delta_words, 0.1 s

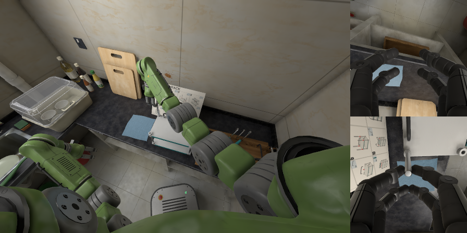R -136 572 514, 0 100 -2, -29 -2 -96, 7, tips 18 -12 146, 18 11 147, -18 6 145, -18 -6 145. L -486 657 213, 2 97 22, -99 0 10, 32, tips 18 24 147, 18 -24 147, -18 -23 147, -18 24 146. Base. Camera 872, 0 81 58, 100 0 0

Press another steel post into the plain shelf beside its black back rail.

R down 1 tipaway 0 close 7t500508497i500490496m500495498r500506498 L right 0 tipaway 0 close 1i500500500m500500500r500500500 B500500500
